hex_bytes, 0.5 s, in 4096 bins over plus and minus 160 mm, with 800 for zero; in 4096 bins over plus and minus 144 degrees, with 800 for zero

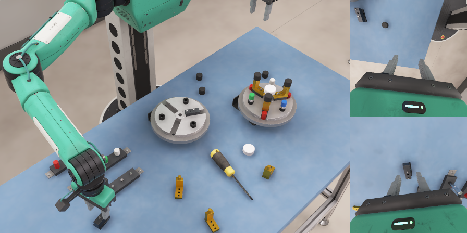R -219 1053 586, 0 100 0, -85 0 53, 42. L 310 917 1331, 0 100 0, -66 0 75, 56. Base. Camera 1116, 0 75 66, 100 0 0

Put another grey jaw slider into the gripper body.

8067EC8EA8008008009E78008008008008008007E0800800800
